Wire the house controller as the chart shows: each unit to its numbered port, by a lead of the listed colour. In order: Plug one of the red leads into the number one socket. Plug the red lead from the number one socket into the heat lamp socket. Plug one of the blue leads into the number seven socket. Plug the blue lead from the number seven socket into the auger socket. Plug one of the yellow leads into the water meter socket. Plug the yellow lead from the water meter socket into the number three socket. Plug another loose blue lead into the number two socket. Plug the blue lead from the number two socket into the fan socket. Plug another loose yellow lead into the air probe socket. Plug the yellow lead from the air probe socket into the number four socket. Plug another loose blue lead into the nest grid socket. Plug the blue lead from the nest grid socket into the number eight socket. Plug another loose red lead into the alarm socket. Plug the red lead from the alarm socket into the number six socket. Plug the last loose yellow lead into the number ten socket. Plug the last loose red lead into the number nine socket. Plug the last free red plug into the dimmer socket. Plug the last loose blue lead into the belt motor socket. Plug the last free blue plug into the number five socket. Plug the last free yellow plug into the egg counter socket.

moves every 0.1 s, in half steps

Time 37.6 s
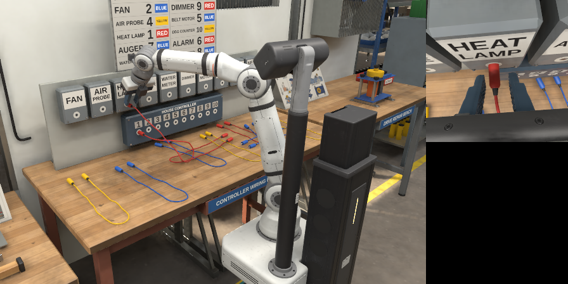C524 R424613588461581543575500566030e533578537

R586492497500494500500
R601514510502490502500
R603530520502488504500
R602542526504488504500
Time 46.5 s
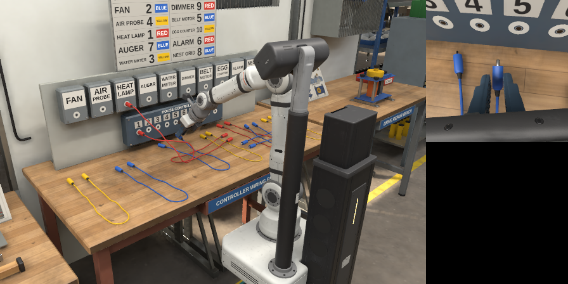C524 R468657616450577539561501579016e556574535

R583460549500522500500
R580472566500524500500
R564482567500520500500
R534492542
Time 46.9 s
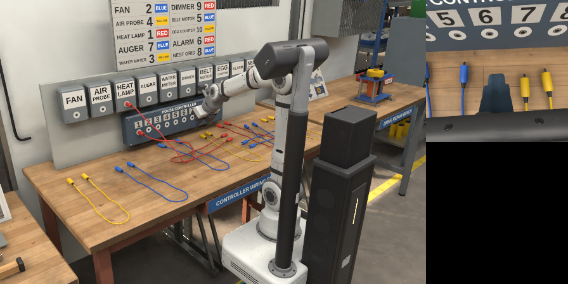C524 R482652628455577545572501569000e560573531

R511498515
hold
R498500498500500500530
R485504483
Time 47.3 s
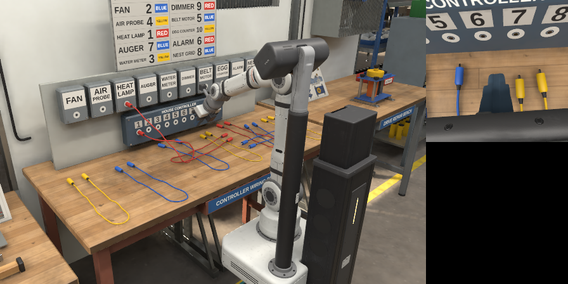C524 R482652628455577545572501569002e560573532

R472510463500502500500
R461516444502504500500
R455516438
R457516442500502500500
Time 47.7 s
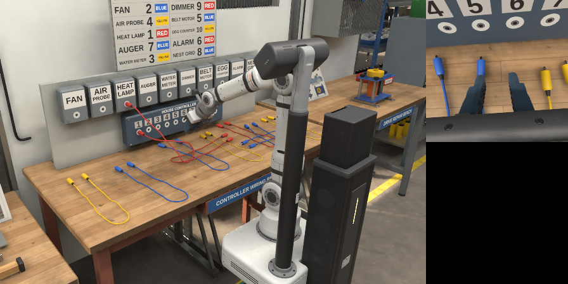C524 R474655618457577547574500568030e561573530

R466514456500502500500
R480508473
hold
hold
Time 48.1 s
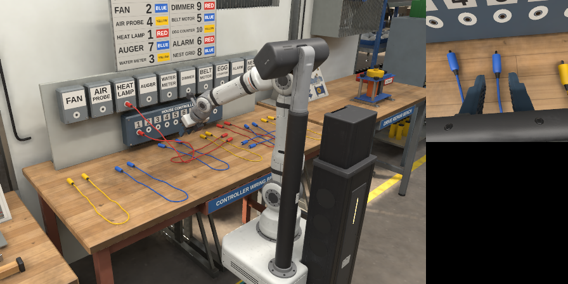C524 R471656613457577548574500567030e561573530

hold
R489520513
R479538523500502498500
R474548530
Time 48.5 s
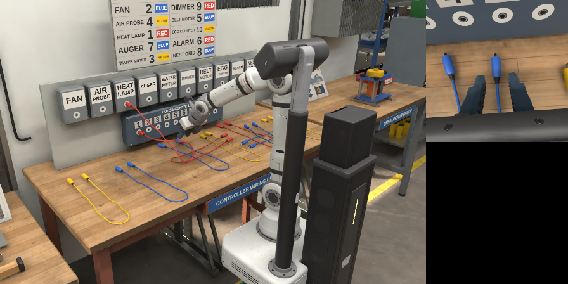C524 R468661616458577548575499566030e557573533

R477540525500502500500
R481532521
R485528517
R489520513500500500500
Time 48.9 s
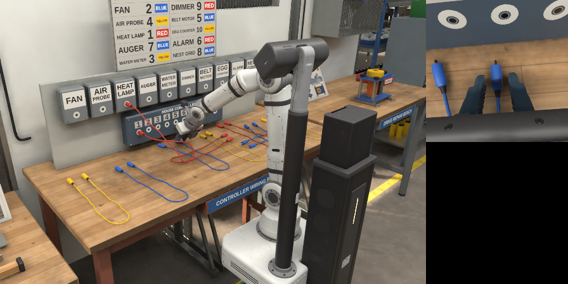C524 R465667620458577548575500566030e550574539

R491514511
R494508506
hold
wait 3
R500502500500500500470
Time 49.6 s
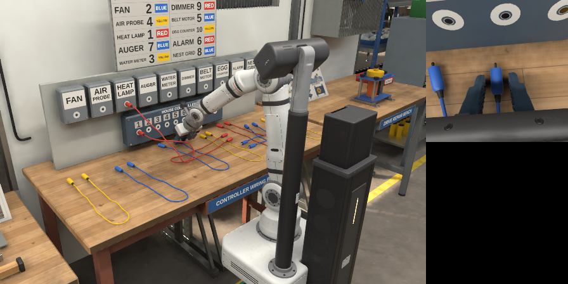C524 R464669621458577548575500566030e548575541

hold
hold
hold
hold
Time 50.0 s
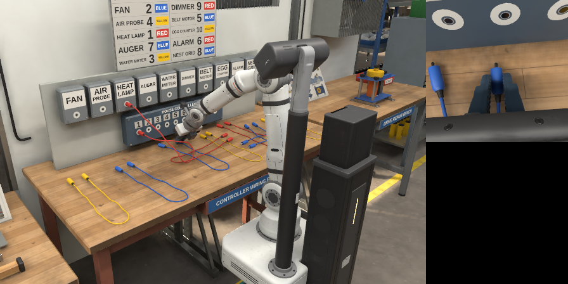C524 R464669621458577548575500566015e548575541

hold
R506492496
R515478483
R529458474
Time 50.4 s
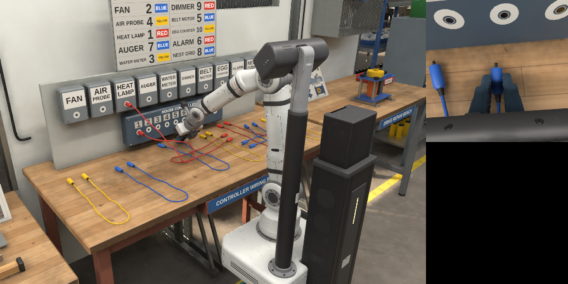C524 R465667620458577548575500566014e550574539

R543446474500500498500
R556442493
R565444520
R565454548
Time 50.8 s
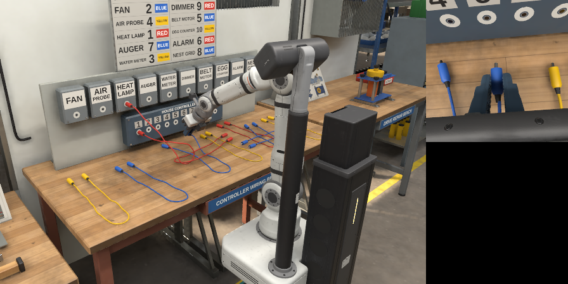C524 R475656618458578548575500566014e560573530

R558466565
R546478570
R534484568
R517490557
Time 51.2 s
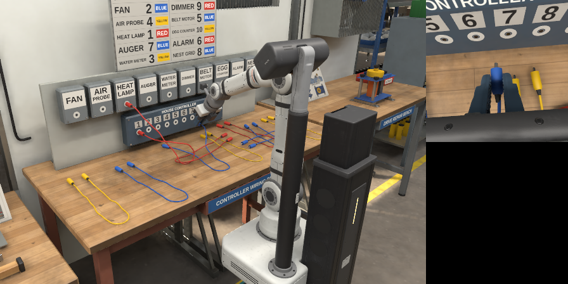C524 R485651631458578547575500566014e559573532

R500494544
R491498527
R493498512
hold
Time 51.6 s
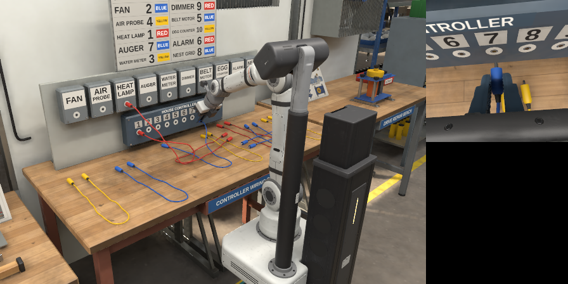C524 R484650638459578547575500566014e557574536

R500498500500500502500
hold
hold
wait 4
R498498502
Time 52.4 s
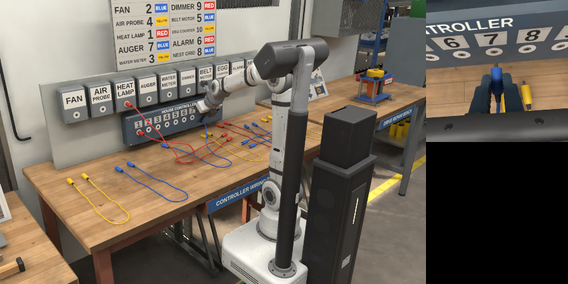C524 R484650638458577547575500566014e557574536

R494498504
R492498506
R494498506
R494498506
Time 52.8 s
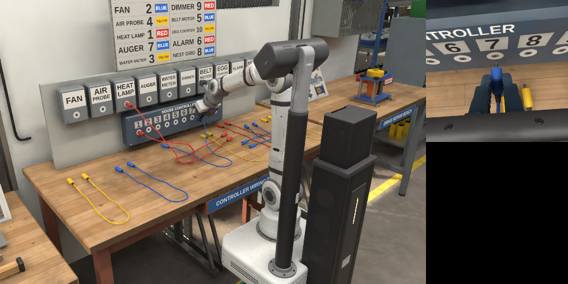C524 R483650639458577547575500566014e556574537

R492498508
R490500509
R492500508
R492498508
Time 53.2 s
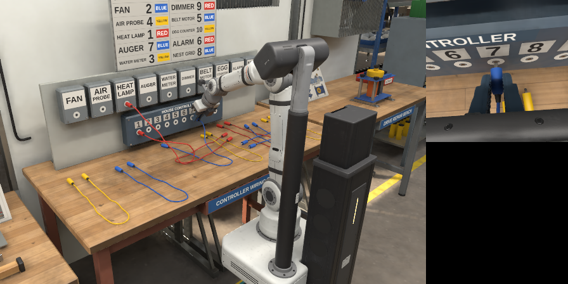C524 R481650640458577547575500566014e555574539

R492498508
R493500510
R491500511
R491500513
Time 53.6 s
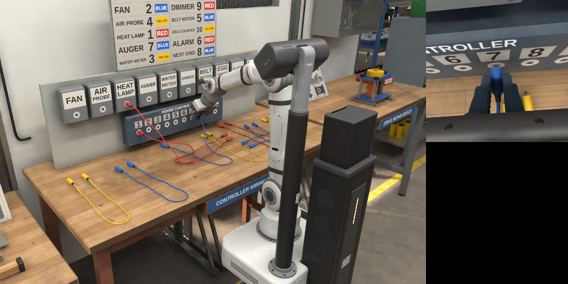C524 R481649641458578547575500566014e554574541

R489500513
hold
hold
hold
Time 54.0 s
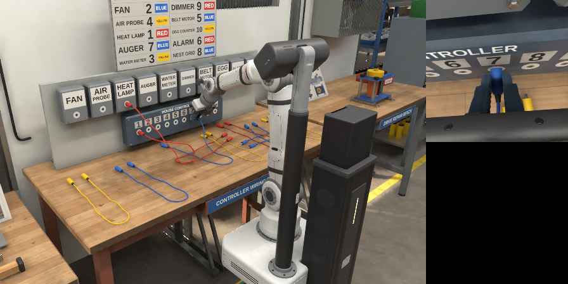C524 R480649642459578547575500566014e553574541

R498500502
R502500498
hold
hold
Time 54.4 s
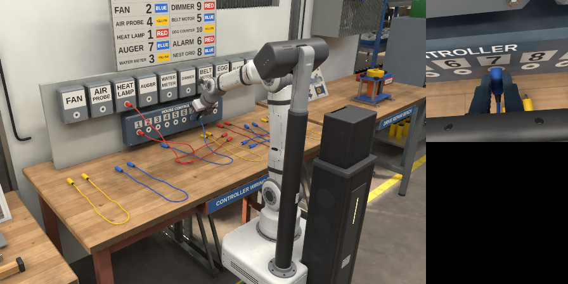C524 R480650642458577548575500566014e554574541

R502500498500500500515
hold
hold
hold
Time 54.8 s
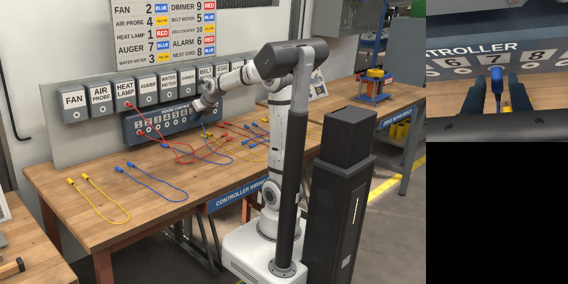C524 R480649642458577548575500566029e554574541

hold
hold
R502496498
R509482485
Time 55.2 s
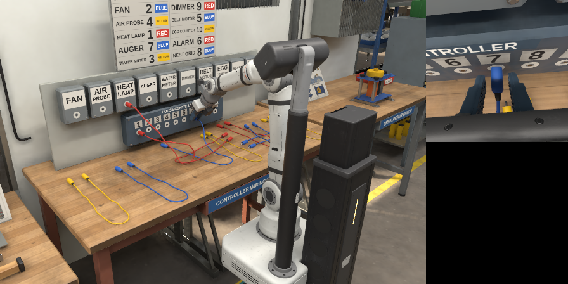C524 R480649642458577548575500566029e554574541

R514468469
R507464448500498498500
R492472430498494498500
R473486415498484500500
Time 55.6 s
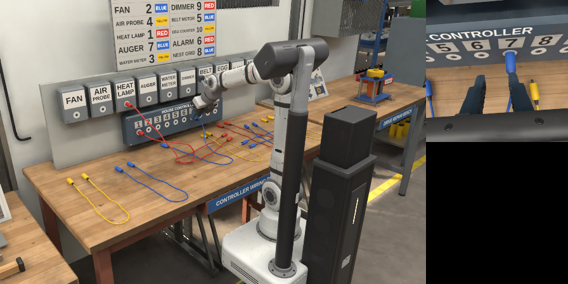C524 R480643630457578546573500568029e559573533

R463498408500478500500
R455508406500476500500
R451514407500476500500
R447520413500474502500
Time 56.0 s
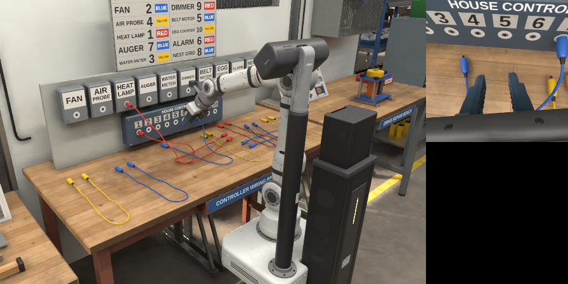C524 R472645612450578539561499579029e564573526

R446524423500472502500
R447536445500480502500
R450544469
R460546494
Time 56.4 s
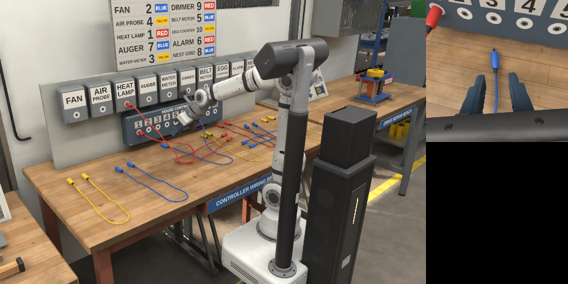C524 R461652602446577534552500585029e563573528

R472538510
R487522511
hold
hold
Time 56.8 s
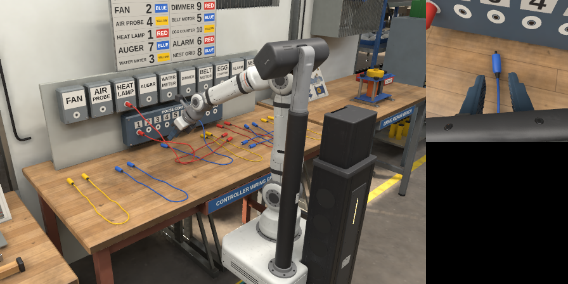C524 R459656603445577533552500585029e558573532

R500500500
hold
R492510504
R481528513
R469542520
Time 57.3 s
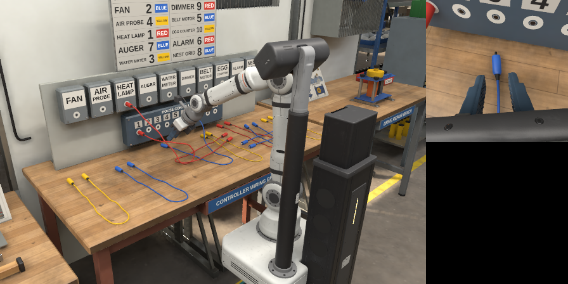C524 R457658605445577533552500585029e556574533

R469542520498500498500
R473534516
R479530511500500500500
R482524509
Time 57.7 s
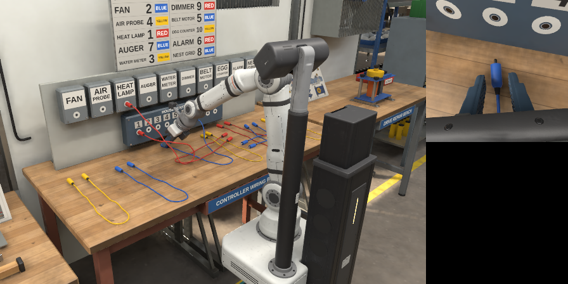C524 R452666608446578533552500585029e548575540

R486518509
R490510507
R496506502
hold
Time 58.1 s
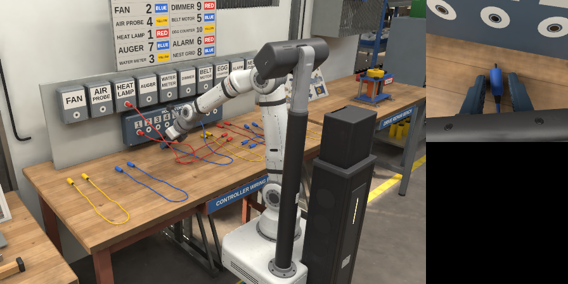C524 R450669609446577533552500585029e545575542

hold
R500500500500500500470
hold
hold
hold
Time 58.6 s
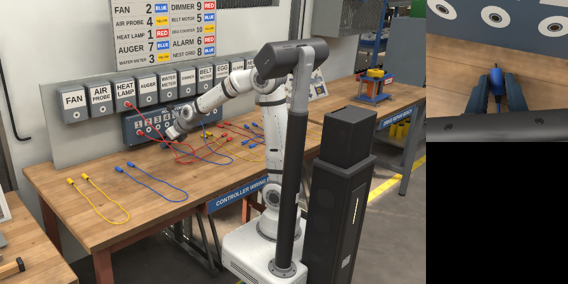C524 R450669609446577533552500585016e545575542

hold
hold
R502498500
R516482491
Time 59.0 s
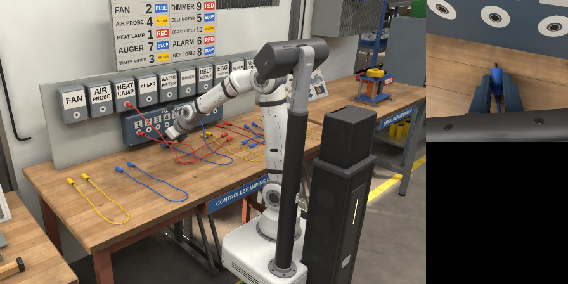C524 R450669609446577533552500585014e545575541

R529462480
R539438472
R534424470500502498500
R520410471500510498500
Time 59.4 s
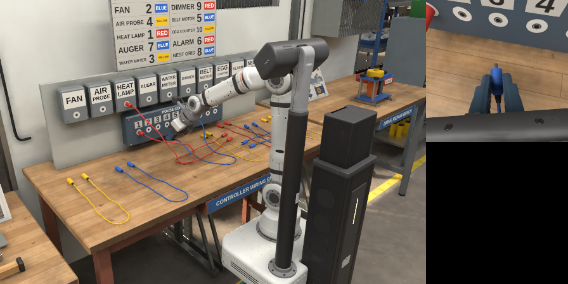C524 R457656604446577534553500585014e555574534

R503400474500518500500
R483396481500522500500
R471394484500524500500
R463398488500526500500
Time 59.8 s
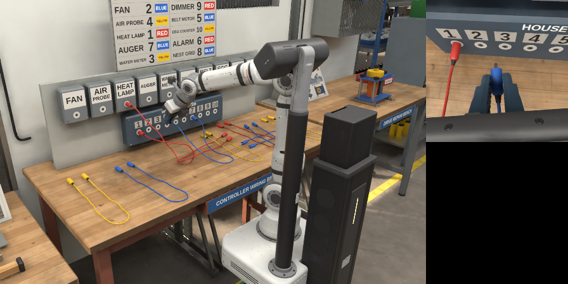C524 R453635600453577542566499576014e561573529

R461404490500526502500
R464420498500520502500
R466436504500514500500
R469460514
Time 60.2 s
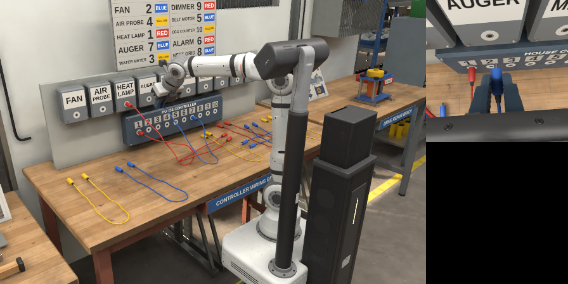C524 R446619600458577548575499566014e556573532

R471478518
R483492515
hold
hold
hold
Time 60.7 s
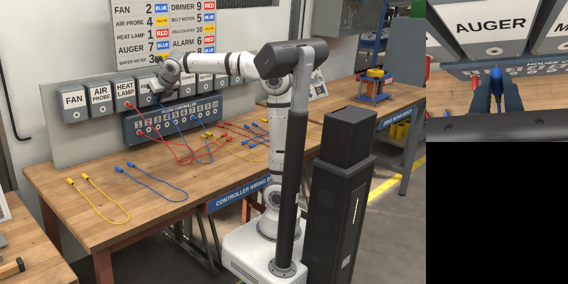C524 R443618602458577548575499566014e551574534

R498498502
R496496504
R494496506
R494496508
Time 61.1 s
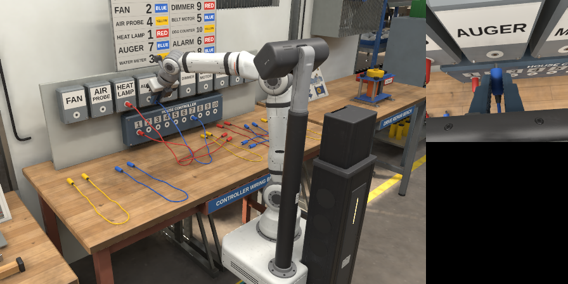C524 R442617603458577548575499566014e551574534

R492496508
R492498508
R492500508
R493500510
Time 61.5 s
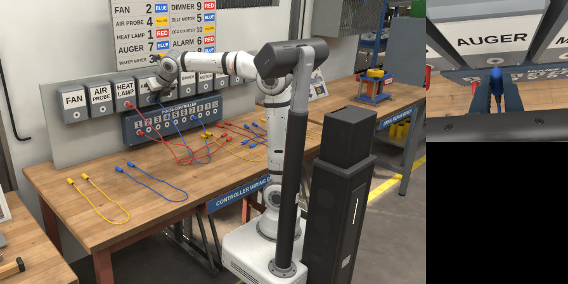C524 R441617604458577548575499566014e549574535

R493500510
R492500508
R493500510
R491500513
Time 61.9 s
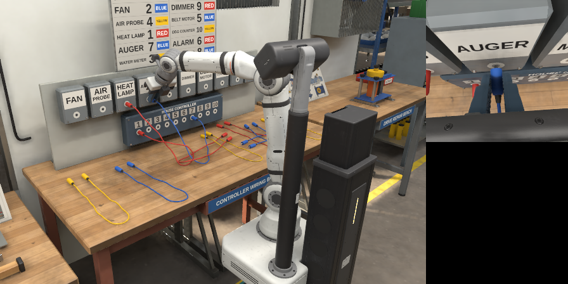C524 R440617606459578547575499567014e547575536

R491500513
R489500515502502502500
hold
hold
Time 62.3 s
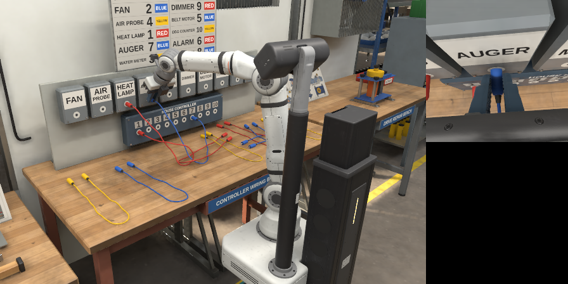C524 R439617607459578548575499566014e546575537

hold
R498500504
R502500500
hold
hold
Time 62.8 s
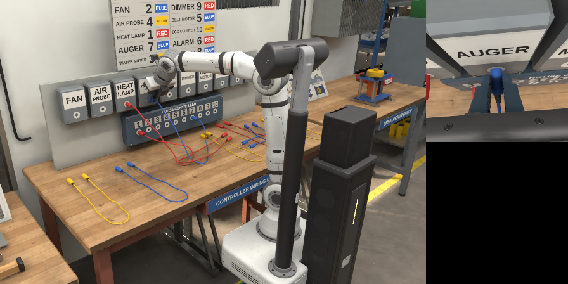C524 R439617607458577548575499566014e546575537

R502500498500500500515
hold
hold
hold
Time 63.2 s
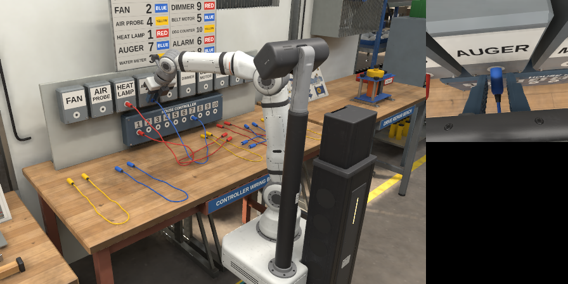C524 R439617606458577548575499566028e547575536

R502498500
hold
R502496498
R513484489
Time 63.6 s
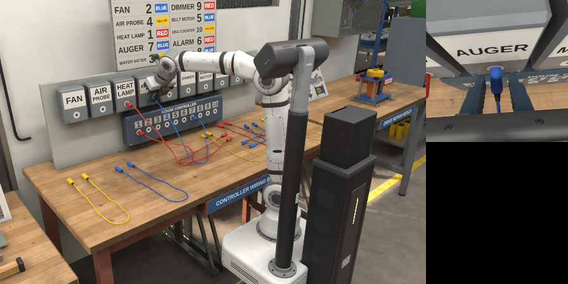C524 R439617606458577548575499566029e547575536

R531470482498500500479
R559470485496500498500
R580484498496500496500
R595506513494498492500
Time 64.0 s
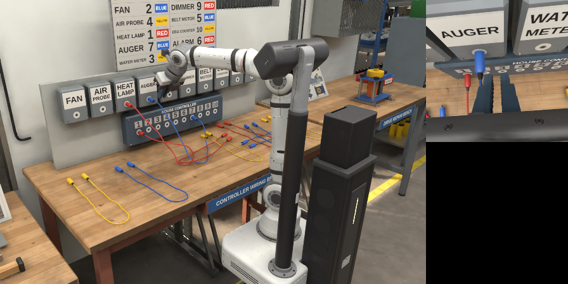C524 R452612604459579546575500566007e555574532

R600520525491498490500
R600532531489498491500
R600534533490498493500
R600536533492498492500
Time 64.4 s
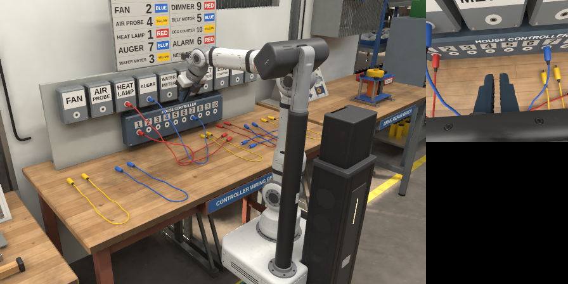C524 R472618610463584540573501568007e564573527

R600536535491498490500
R600536533491498490500
R598534533494498492500
R588530529494500492500
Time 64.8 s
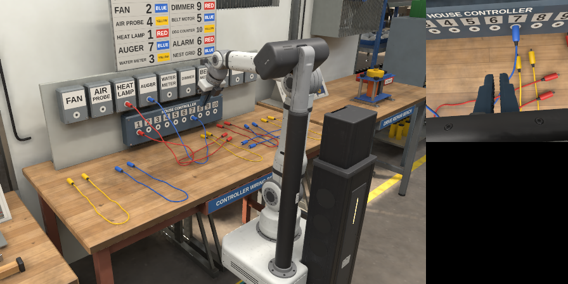C524 R492626617466588535572501569007e567574522

R578528526494500492500
R563524521496500492500
R549518515498500494500
R527508509498500498500
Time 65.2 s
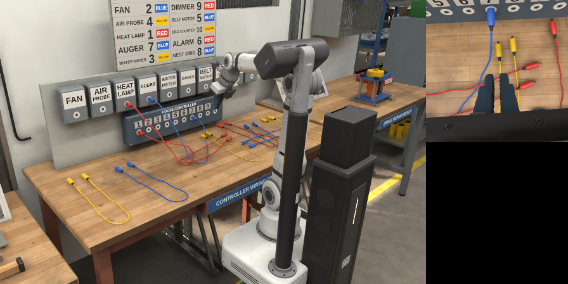C524 R503630620469590532572500569007e566574521

hold
R502500502
hold
hold
R494520508500500498500
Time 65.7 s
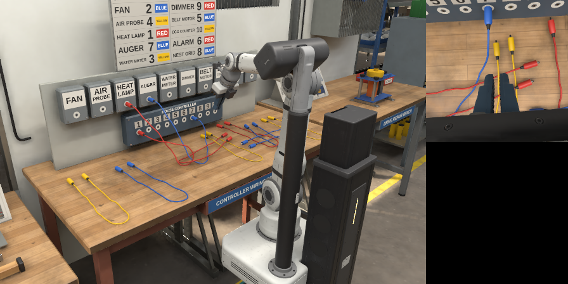C524 R504630621469590531572501569007e566574521

R487544517
R479566527
R476574531500498500500
R474584533
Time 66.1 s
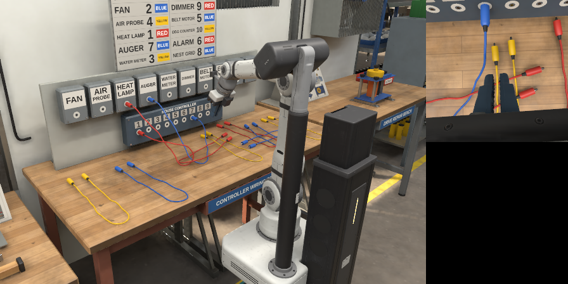C524 R501641625470590531572500570007e563573527

R472586536
R476580531500500498500
R477568525500500500523
R479552515500500500500
